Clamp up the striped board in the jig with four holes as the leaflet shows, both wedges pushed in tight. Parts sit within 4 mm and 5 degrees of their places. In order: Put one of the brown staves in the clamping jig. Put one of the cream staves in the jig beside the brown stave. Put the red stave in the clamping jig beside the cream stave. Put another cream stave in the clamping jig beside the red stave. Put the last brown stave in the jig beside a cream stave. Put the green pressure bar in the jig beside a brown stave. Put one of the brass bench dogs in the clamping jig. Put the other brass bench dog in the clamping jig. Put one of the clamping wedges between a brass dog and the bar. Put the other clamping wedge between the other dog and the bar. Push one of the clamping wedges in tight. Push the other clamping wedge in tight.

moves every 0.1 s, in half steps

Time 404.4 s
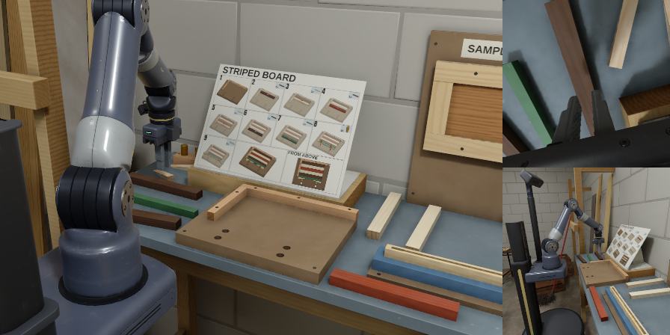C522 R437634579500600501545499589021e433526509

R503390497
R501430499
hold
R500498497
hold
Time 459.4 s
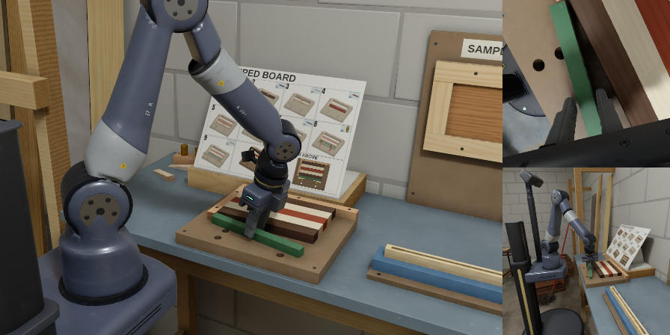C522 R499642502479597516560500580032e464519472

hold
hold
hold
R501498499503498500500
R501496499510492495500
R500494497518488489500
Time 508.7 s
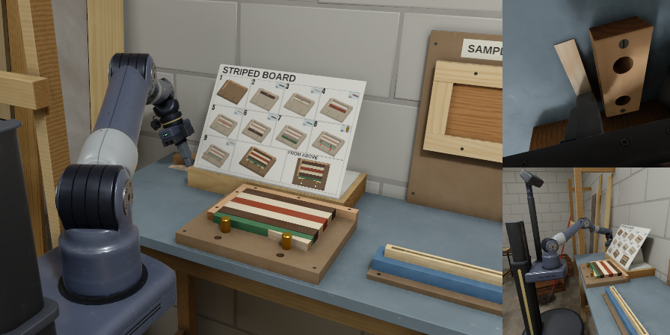C522 R451648613538592487538498592000e430565541

R511508472
R513508471
R513510471
R511506472
R509492478
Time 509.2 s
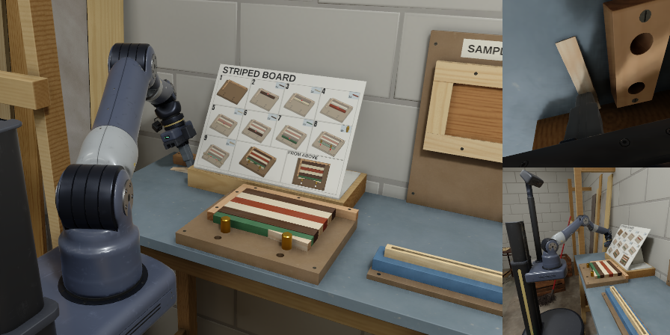C522 R453648608537592487538498592000e431559538

R505474488497500500537
R496444502
R486424509
R480412514
R481418515
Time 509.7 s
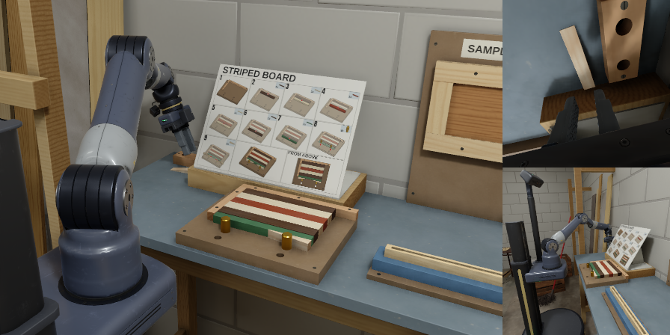C522 R451634609537592486538499592028e430554536

R486446509
hold
hold
hold
R512532492500500500495
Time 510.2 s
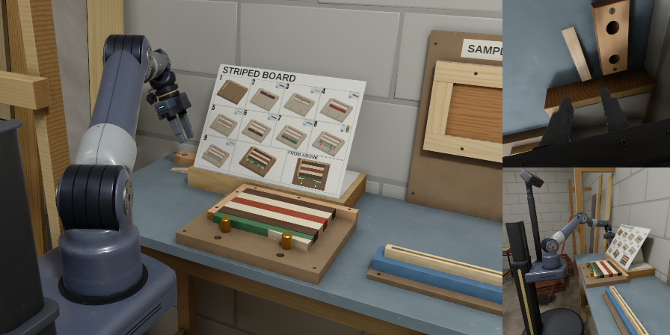C522 R449627610537592486538499592037e429554536

R525566487500498500500
R528580487
R522570487501498499500
R516564491
R508550494
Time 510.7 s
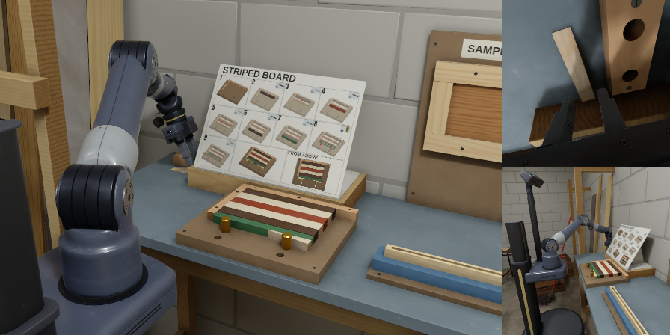C522 R455644608538591486537499593032e431558538

R503534497
R501514499
hold
hold
R500498497500498500468
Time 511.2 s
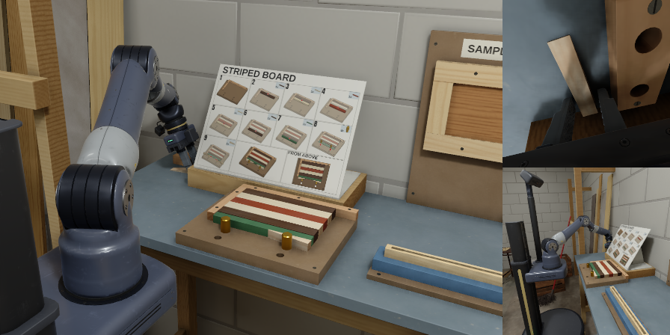C522 R455651608538591486537499593032e432560539

hold
hold
R501498499
hold
hold
hold
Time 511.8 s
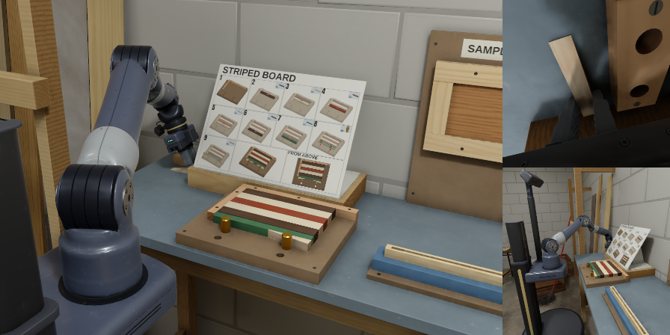C522 R455651608539591486536499593019e431560539

hold
R500460494499498501500
R495424488496494499500
R485420468484480494500
R475442450471466487500
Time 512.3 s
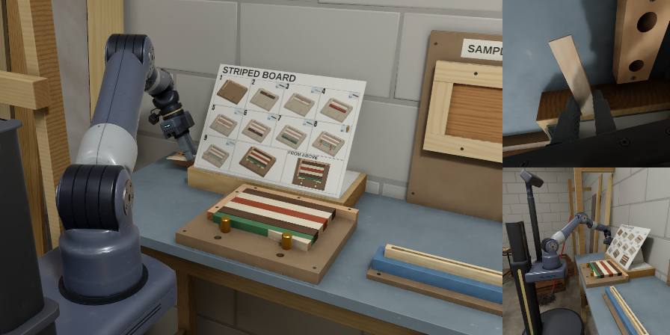C522 R454639605541590485529503596019e430554535

R471454442464460484500
R474462442462458485500
R483470441461458489500
R494476441461460492500
R504482442459462495500
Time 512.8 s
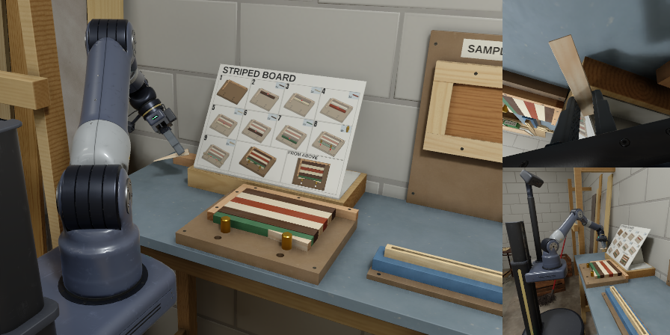C522 R448629588561575475490539592019e422546529

R511488443457464497500
R520492445455464500500
R525494445453466501500
R531498444453466501500
R532500446455468503500
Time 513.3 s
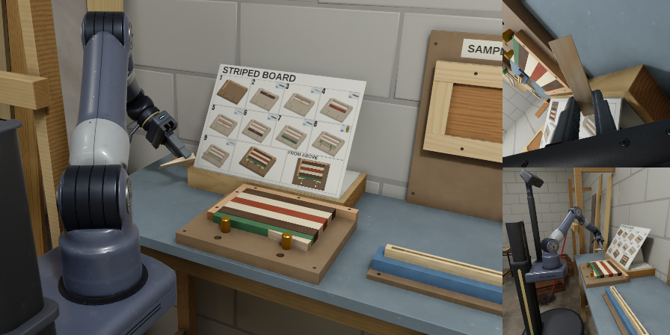C522 R455628574571562467464572559019e421541526

R532498446455468503500
R534498447453468504500
R533498449453468504500
R533500449455466503500
R534500447453466504500
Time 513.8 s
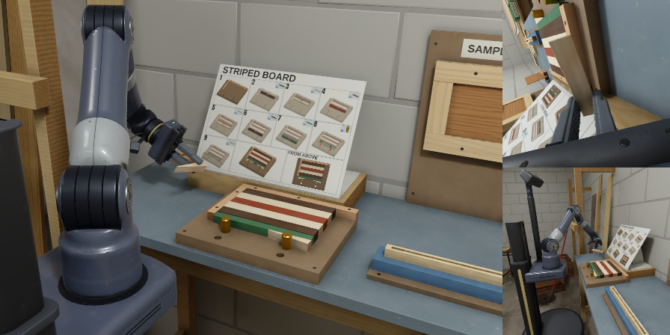C522 R463628562579550466452586515019e423538523

R533498449453468504500
R534498450455468503500
R534500450455466503500
R534500450453466504500
R531500450453468504500
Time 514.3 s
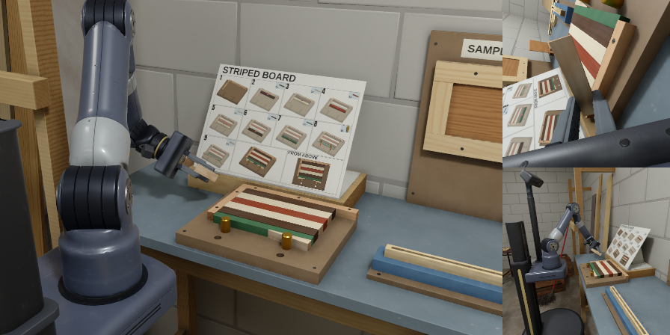C522 R472629549588539473453580463019e424534519

R531500450452468503500
R533500451455468503500
R533500451455466503500
R531500453455468502500
R531502453453468504500
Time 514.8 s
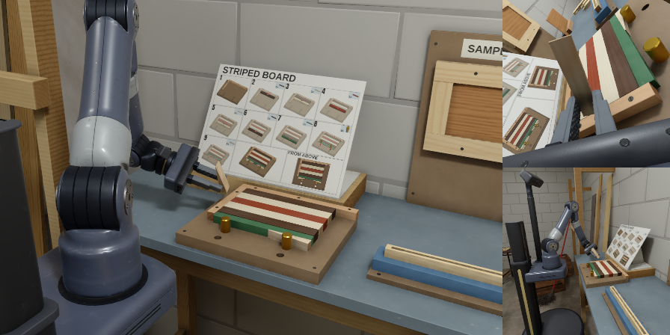C522 R481629535594531488473549417019e427531515

R531502453453468504500
R531502453455468503500
R531502453455468503500
R530504452453468504500
R526504456459470504500
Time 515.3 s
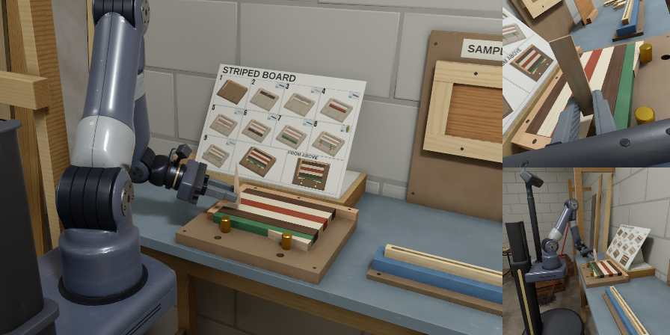C522 R489630524595531502498512401019e433528511

R517502472475480501500
R505500491492494500500
hold
R500498500
R501502499500500500500
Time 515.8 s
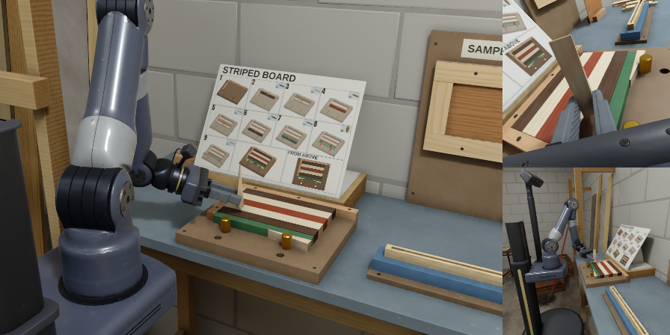C522 R491630520594532506506501400019e435527510

R499518501
R497534503500502500531
R499526504
hold
R500500497
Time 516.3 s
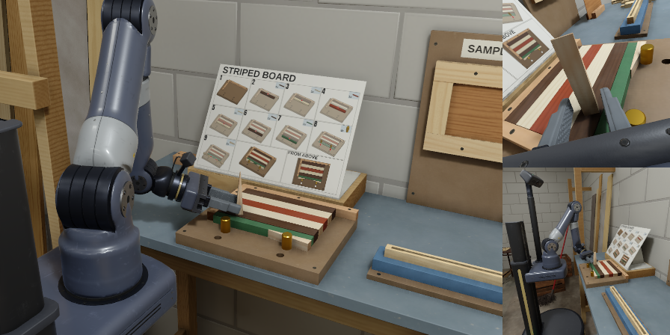C522 R491635521595532505506500400038e435532516

hold
hold
R501498499501504501500
R503498497500522506500
R501498499501542511500
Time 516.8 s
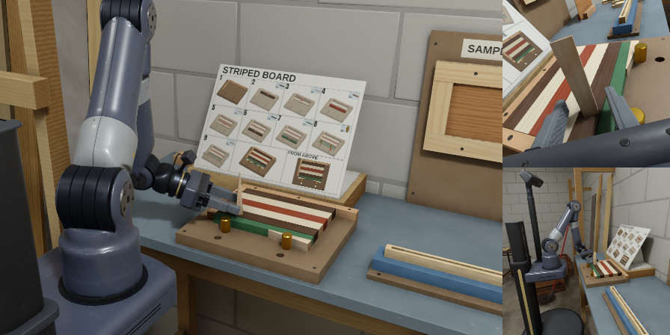C522 R491635521594535495494501400050e435531515

R500498500504550514500
R499498499505552515500
R499500499505552515500
R499500499506552514500
R500500497509552514500
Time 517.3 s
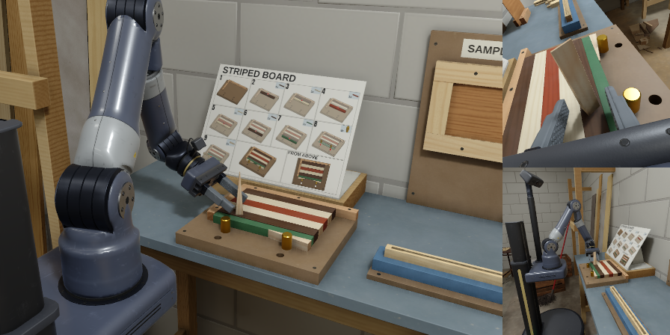C522 R490635521575548455448501415050e439530512

R500500497509552514500
R499502499511552512500
R499502499512552511500
R500502497512550508500
R500502500512552508500
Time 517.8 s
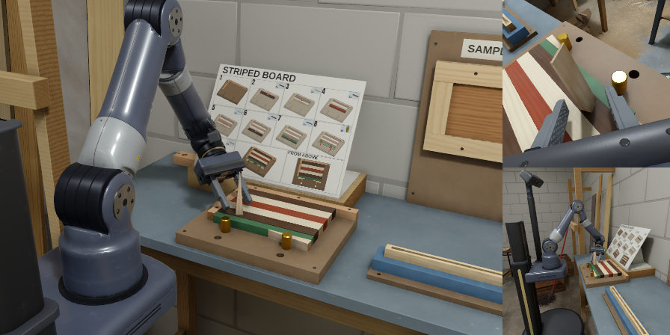C522 R490635521545559433417502445050e448532513

R500504500513552506500
R500504500514550505500
R500504500516552503500
R500504500516548503500
R501502499509530502500
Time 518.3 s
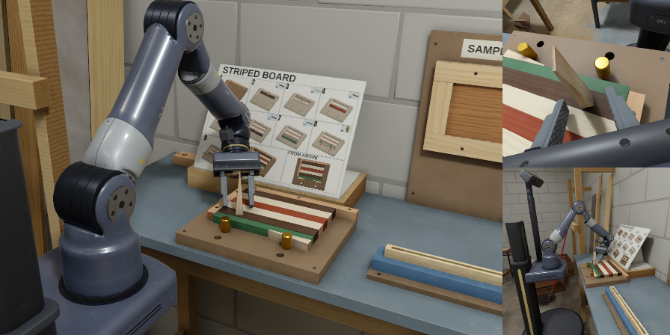C522 R490637521506571430400501493050e458534511

R500500497
hold
hold
R501500496500500500500
R504500493500502500460
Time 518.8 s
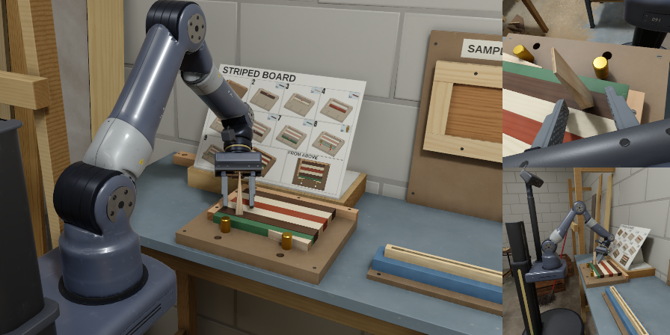C522 R490637521505571430400501494050e459534511

R503500494500502500460
R501500496500500500460
R501500499500500500463
hold
hold
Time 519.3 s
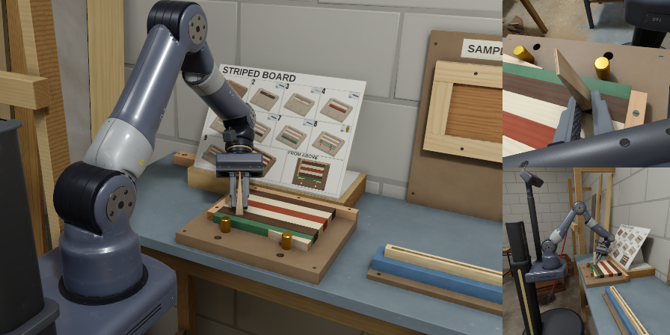C522 R491637521504571429400501495015e460534511

hold
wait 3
R497472500503498503500
R494450500510494507500
R490464502522484517500
R485488505533474527500
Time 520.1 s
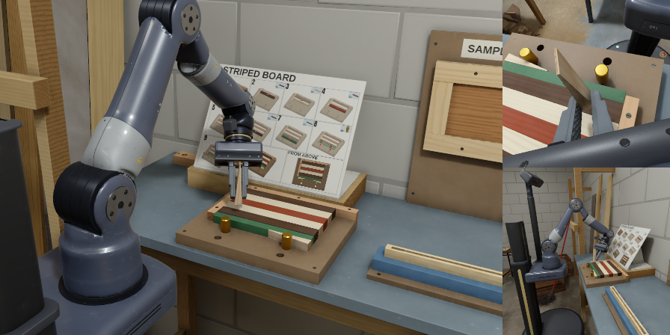C522 R490630521503577436401495489015e457528504

R482502508537472531500
R479504508538472529500
R479506508540470530500
R478504510540470530500
R479502508539470532500
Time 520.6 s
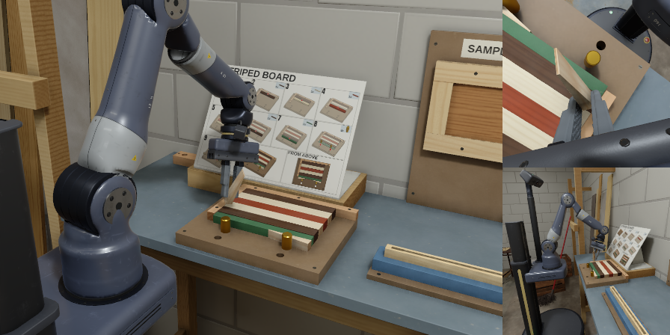C522 R484632524492594466412477457015e453520491

R478502507537470531500
R475502507538470529500
R472502507540470530500
R470502503539470532500
R466502499539470532500
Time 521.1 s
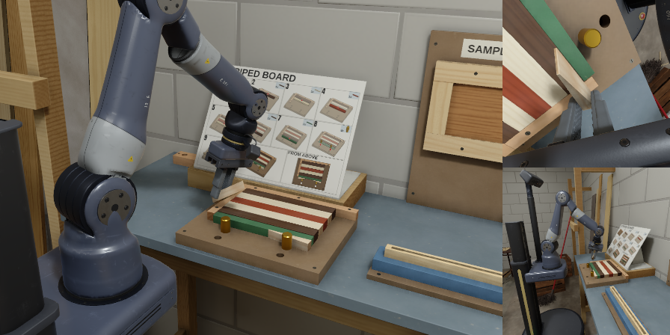C522 R477632526469595495436476427015e454518484

R461504495539470532500
R459504492537470531500
R453506487537470531500
R448506483538470529500
R448508477535474526500
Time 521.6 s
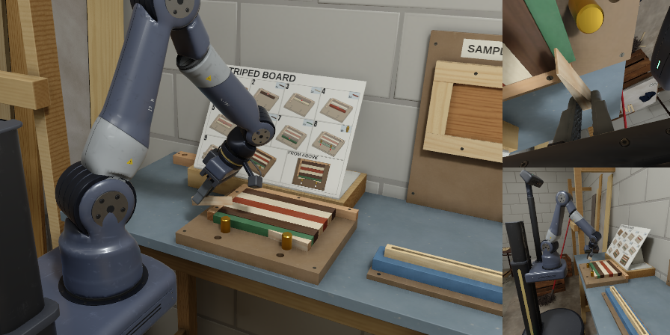C522 R465634523442580514465491407015e459519482

R453508477528478523500
R469504486515488513500
R490502496504496504500
R499500499
hold
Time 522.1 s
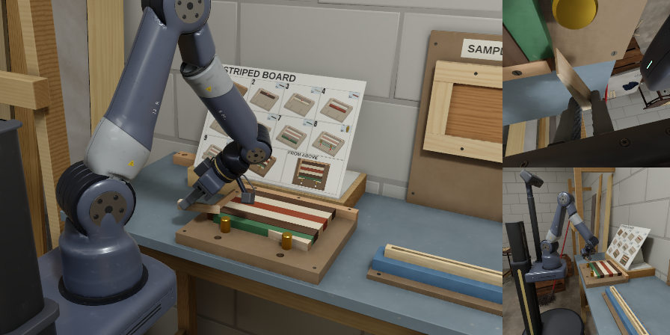C522 R459635520432571518475500403015e463521483

R501502499
R503522497501500499500
R505540494503500497500
R514536491
R523518489
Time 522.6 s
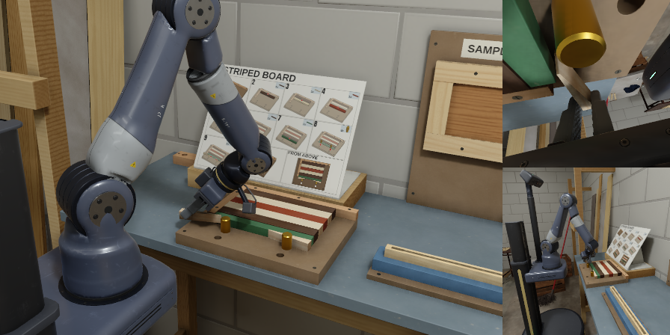C522 R460642519433572518475502403015e468524485

R530508487
R528504487500500500511
R515500492
hold
R500500500
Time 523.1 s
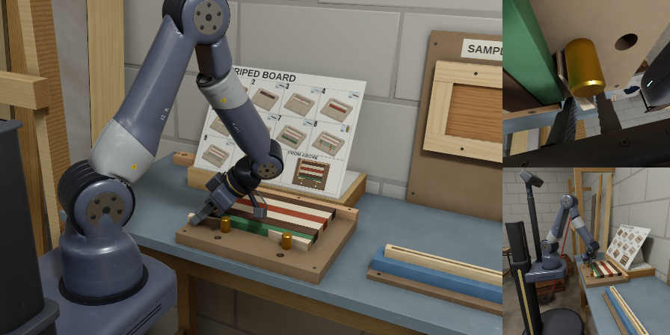C522 R465643517433572519475502403026e471526484

R497496500500500497500
R489476503498502493500
R479458508495502488500
R479472508487506472500
R483496507482510457474
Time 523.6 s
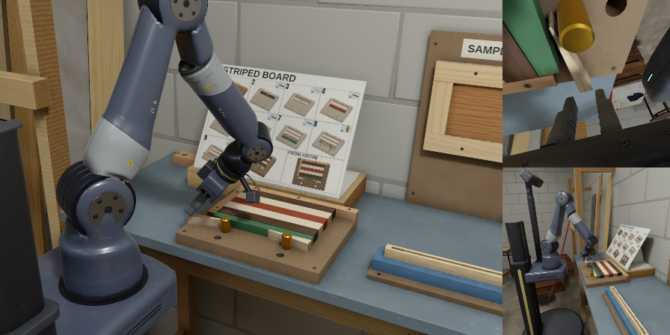C522 R462637518442580516473500404026e460519481

R488506505482512451500
R489506503480512450500
R490506502479512452500
R489504503479512452500
R490502502480512450500
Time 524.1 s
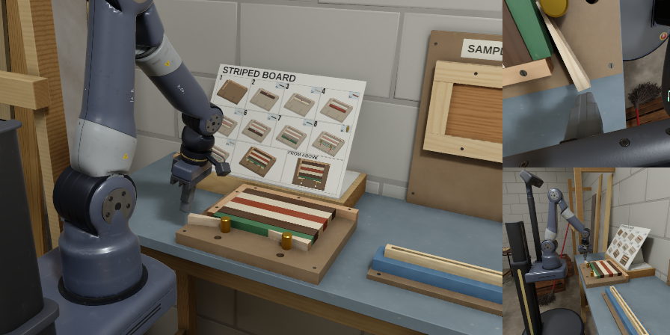C522 R459639519481598505463498407000e440513475

R492504503482512451500
R495518503488510465500
R497532503493506481500
R500526500497502492500
R501510499
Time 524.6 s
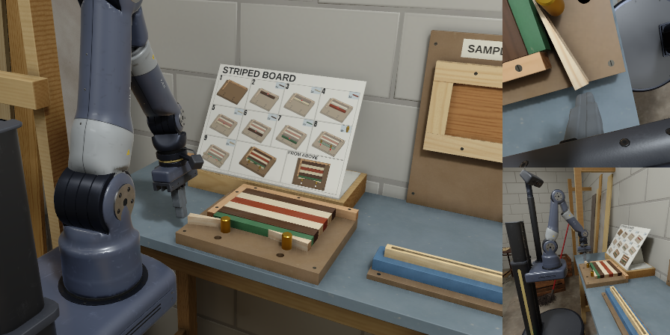C522 R457643521513599494456500410000e436514481

hold
R500500497500502500500
hold
hold
R525498493499500499500
